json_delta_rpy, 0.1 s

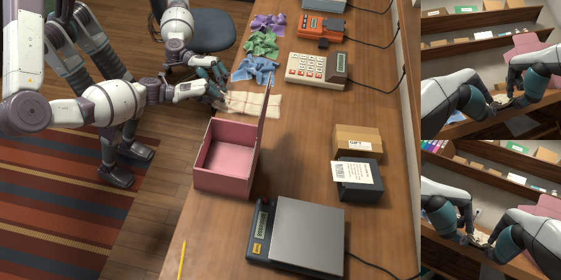R 590 -62 774, 63 38 -68, 69 14 71, 3, tips 22 40 153, 24 72 155, 9 54 93. L 574 11 773, 72 -29 -63, -68 -13 -72, 0, tips 21 -45 154, 25 -66 155, 9 -54 93. Base. Camera 1005 -1024 1743, -28 60 -75, 91 42 0

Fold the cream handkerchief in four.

{"right": {"position": {"x": 0.6, "y": 0.1, "z": 0.5}, "index": {"index_x": 0.5, "index_y": -1.7, "index_z": 0.0}}, "left": {"position": {"x": 1.0, "y": -0.2, "z": 0.4}, "thumb": {"thumb_x": 0.6, "thumb_y": -4.9, "thumb_z": -1.4}, "index": {"index_x": 0.2, "index_y": 1.8, "index_z": -1.1}}}
